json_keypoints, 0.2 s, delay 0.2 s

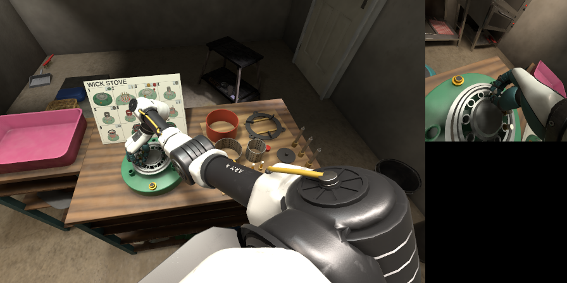R 562 -92 111, -6 11 -99, 7 99 11, 4, tips 15 39 123, 24 60 126, 6 56 124, -10 42 60, -22 40 54. Base. Head -39 52. Camera 52 -50 775, 48 -39 -79, -62 -78 0
{"arm": {"points": [569.5, -105.8, 229.5, 560.9, -104.4, 109.2, 562.7, -80.2, 111.8], "thumb": [15.3, 38.5, 123.5], "index": [24.4, 59.7, 125.7], "middle": [6.0, 56.2, 123.8], "ring": [-10.2, 41.5, 60.0], "little": [-21.9, 40.0, 54.2]}, "base": [0.0, 0.0, 0.000], "head": [-0.674, 0.901]}

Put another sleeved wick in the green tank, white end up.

{"arm": {"points": [569.0, -105.7, 228.7, 559.7, -112.6, 107.6, 562.6, -72.1, 111.9], "thumb": [15.3, 27.4, 124.9], "index": [23.8, 63.3, 125.5], "middle": [6.7, 64.2, 125.4], "ring": [-10.2, 41.3, 63.4], "little": [-21.2, 39.0, 59.5]}, "base": [-0.1, -0.1, 0.000], "head": [-0.673, 0.901]}
